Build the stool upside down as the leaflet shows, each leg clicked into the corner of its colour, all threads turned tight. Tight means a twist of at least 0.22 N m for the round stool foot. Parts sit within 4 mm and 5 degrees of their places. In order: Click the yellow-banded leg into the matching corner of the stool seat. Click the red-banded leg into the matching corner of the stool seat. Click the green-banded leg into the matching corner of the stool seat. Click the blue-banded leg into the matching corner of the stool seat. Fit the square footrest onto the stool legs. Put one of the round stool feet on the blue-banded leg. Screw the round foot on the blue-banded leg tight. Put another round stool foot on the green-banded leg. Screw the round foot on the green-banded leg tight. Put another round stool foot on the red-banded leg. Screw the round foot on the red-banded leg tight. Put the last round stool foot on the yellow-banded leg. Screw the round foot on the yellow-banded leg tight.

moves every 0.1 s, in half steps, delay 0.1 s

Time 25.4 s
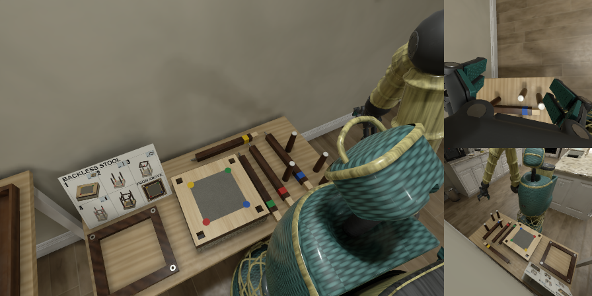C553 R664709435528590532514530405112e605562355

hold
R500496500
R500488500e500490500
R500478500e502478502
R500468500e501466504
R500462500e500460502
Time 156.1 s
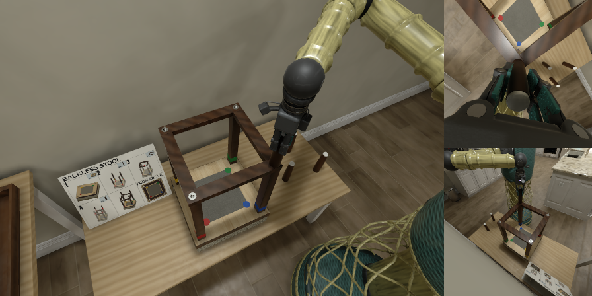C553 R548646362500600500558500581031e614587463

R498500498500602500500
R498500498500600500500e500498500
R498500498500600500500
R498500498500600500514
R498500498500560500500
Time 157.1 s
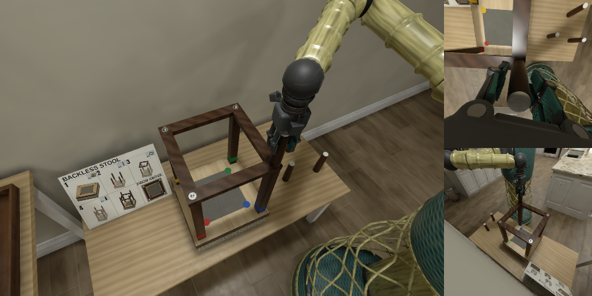C553 R548646362500600499598500519045e614586463

R500500498502400500500e498504500
R500500498500398500500
R500500500500398500500e500512502
R500498500500398500500
R500500498500398500500
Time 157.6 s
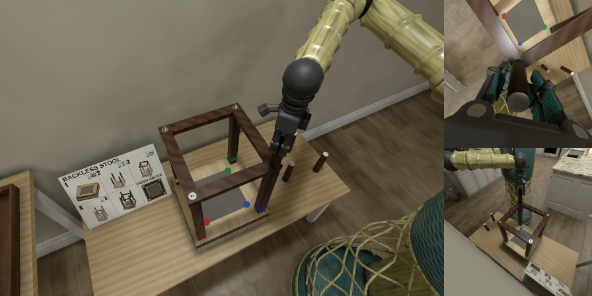C553 R548646362500600499533500595045e614587463

R500500498502400500500
R500500498502400502500e500504500
R500498498500400500500
R500500498500398500500e500510502
R500500498500398500500
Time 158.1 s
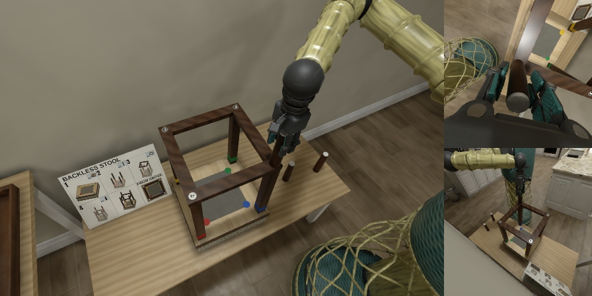C553 R548646362500600500442501582045e614588463

R500500498500400500500
R500498500500400500500e500506500
R500498500502398500500
R500500500502400500500
R500500498500400500500e500504500
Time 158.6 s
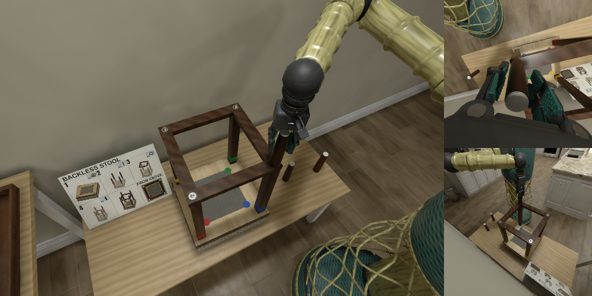C553 R548646362500600500400500510045e613589463

R502500498500398500500
R502500498500398500500e500506500
R500498498500426500500
R498500498500468500500
R500500500500492500500
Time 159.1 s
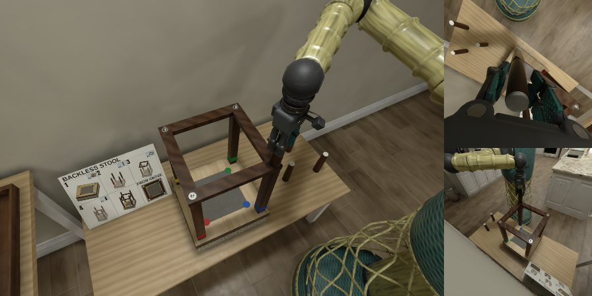C553 R548646362500600499429500430045e613590463

hold
R500500498500500500481
R500500498500516500500
R500500498500538500500
R498498498500564500500e498502500
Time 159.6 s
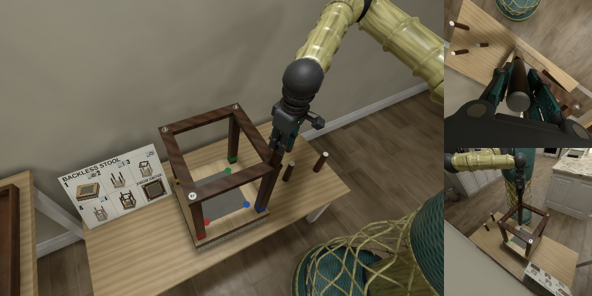C553 R548647362501600499425500434031e614590463

R498498498500588500500
R498498498500602500495
R498498498500604500500e500498500
R498498498500604500500
R498498498500606500500
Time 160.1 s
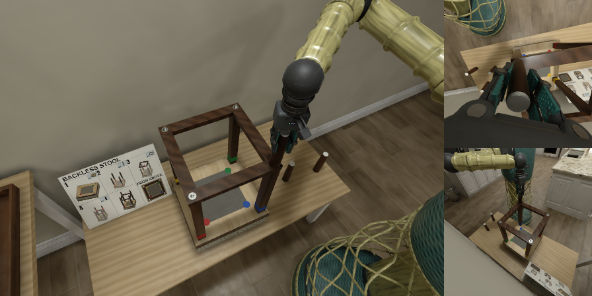C553 R548647362501600500401501512031e614590463

R498498498500606500500
R498498498500606500500e500498500
R498498498500606500500
R498498498500606502500
R498498498500606502500e500500500
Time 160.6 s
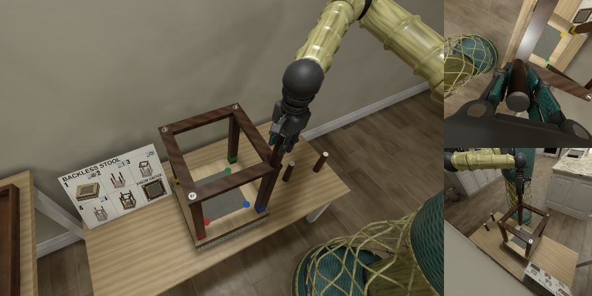C553 R548647362501600500455501589031e614588463

R498498498500606500500
R498498498498606500504
R498498498500606502500
R498498498500602502500e502496500
R498498498500588500500
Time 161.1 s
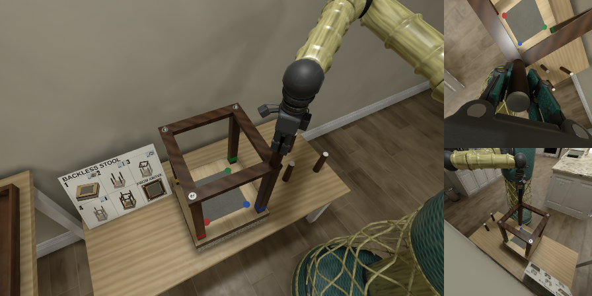C553 R548647362500600500549500587030e614587463

R498500498500568500500
R498500498500550500500
R498500498500536502500
R498500498500520502500
hold
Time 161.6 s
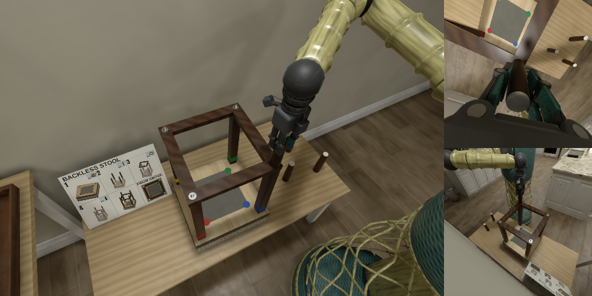C553 R548647362500600500584500554031e614586463

hold
R500500498500500500500 B500500500
hold
hold
hold
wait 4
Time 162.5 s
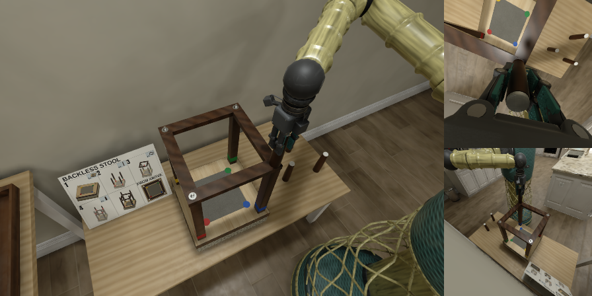C553 R548647362500600500585500553030e614586463

hold
R500500498500500500533
hold
hold
hold
hold
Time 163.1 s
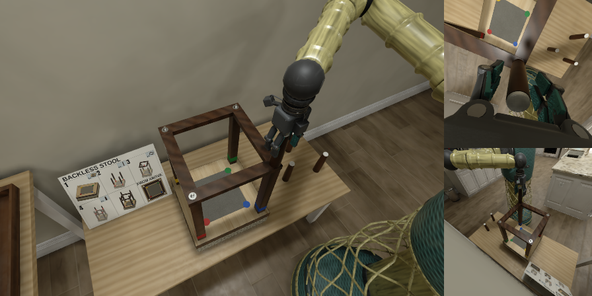C553 R548647362500600500585500553064e614586463

hold
R500486500
R500462498
R500442498
R502432498
R499432506500500502500
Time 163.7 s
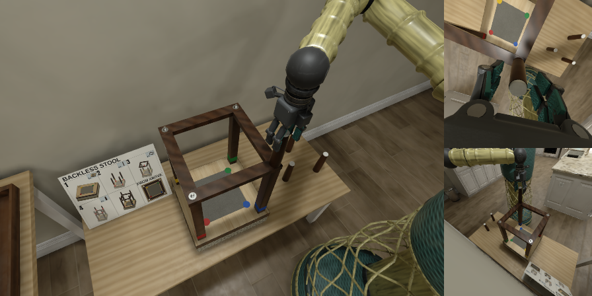C553 R548638362500600500585500553064e615583462

R496440518498502504500
R493472539493504507505
R488518563490506513500e574542533
R494554578496510516506e586558537
R510572580505514511500
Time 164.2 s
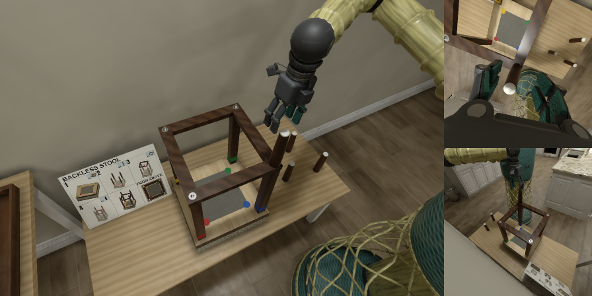C553 R546632372492600495587509549070e625583466

R525576572511518505500
R533578562518520504500
R537580561520522502500
R539580563520522500500
R538582567520522500503
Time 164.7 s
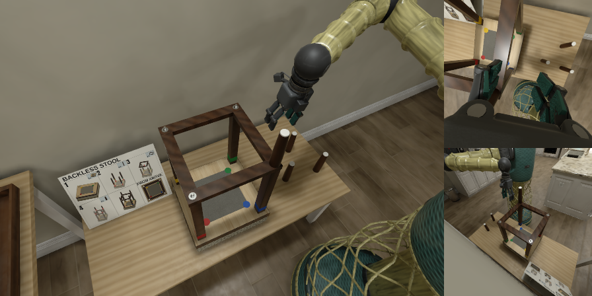C553 R553651390488599507593509536070e643595472

R538582567520522500500
R539580563520522500500
R539580561520520500500
R539580563520520500500
R541580563520518500500
